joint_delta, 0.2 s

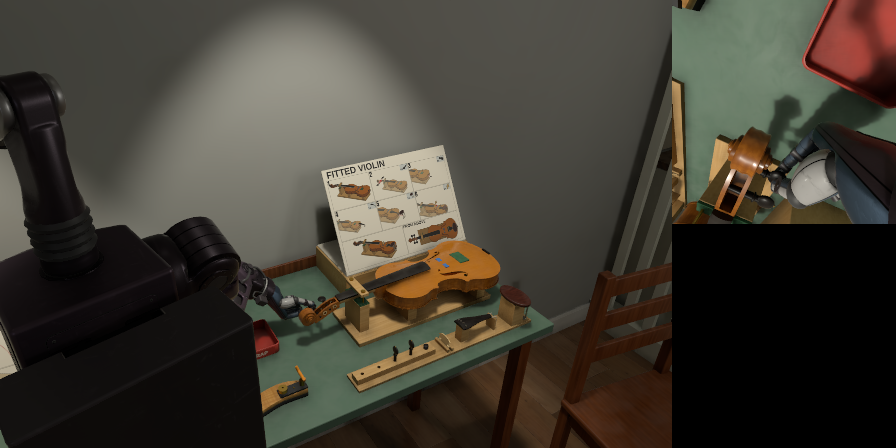R joints 23 9 43 63 -57 -74 -90, 320 -547 70, -50 -86 -8, 14 1 -99, 0, tips 11 33 103, 14 46 106, 6 38 53, -8 36 47, -19 35 43. Torso joints 805. Base. Camera -533 97 903, 66 -57 -49, -66 -75 -1

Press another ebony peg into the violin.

R498499500503500498498500t504511495i502487494m500500500r500499500l500500500 B500500500
